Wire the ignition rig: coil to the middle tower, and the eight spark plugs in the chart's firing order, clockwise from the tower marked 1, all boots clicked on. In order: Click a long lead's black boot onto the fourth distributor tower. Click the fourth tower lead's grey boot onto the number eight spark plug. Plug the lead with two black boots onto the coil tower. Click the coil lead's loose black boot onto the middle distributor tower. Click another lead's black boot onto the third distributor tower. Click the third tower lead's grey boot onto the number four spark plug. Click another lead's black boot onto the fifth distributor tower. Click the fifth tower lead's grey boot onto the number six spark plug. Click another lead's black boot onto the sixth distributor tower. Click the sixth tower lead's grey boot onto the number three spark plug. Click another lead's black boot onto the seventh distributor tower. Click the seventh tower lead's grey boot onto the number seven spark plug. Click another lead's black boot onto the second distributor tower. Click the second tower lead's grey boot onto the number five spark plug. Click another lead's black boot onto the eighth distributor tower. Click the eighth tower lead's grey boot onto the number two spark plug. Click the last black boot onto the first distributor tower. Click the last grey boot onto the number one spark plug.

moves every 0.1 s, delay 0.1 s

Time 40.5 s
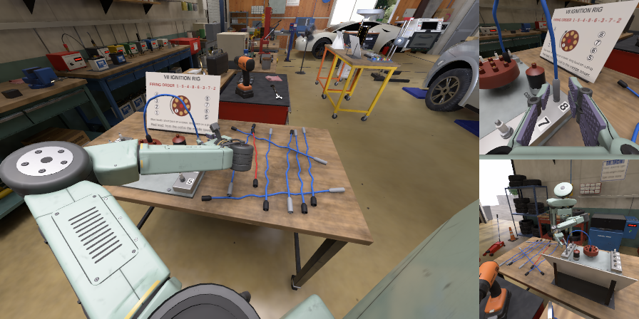C541 R467591384443533575580500560033e424549297 E471541

R532506482476514485500
R535508481472515485500
R536508481470515486500
R536508481470516487500
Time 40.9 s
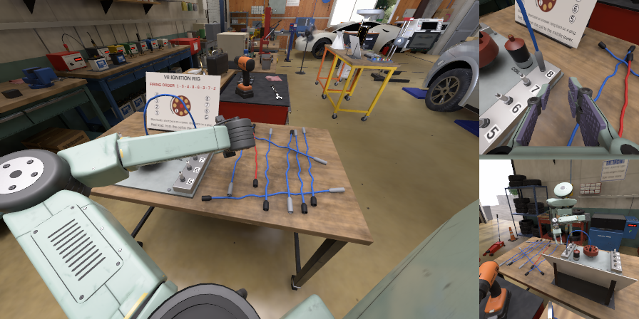C541 R481593376468569565590501543033e421550293 E471541

R537508479469516488500
R536507478468516491500
R536506479468516493500
R535507479468515495500
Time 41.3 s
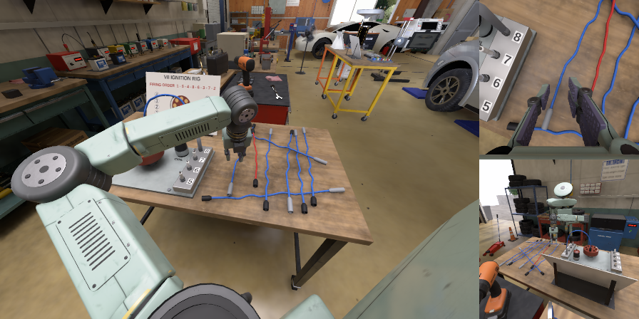C541 R497596367494595529598501519033e425553299 E471541

R534506479469515497500e533502533
R531505480471514499500e535495529
R525504484475512500500e533493524
R517503490483508500500e525491515
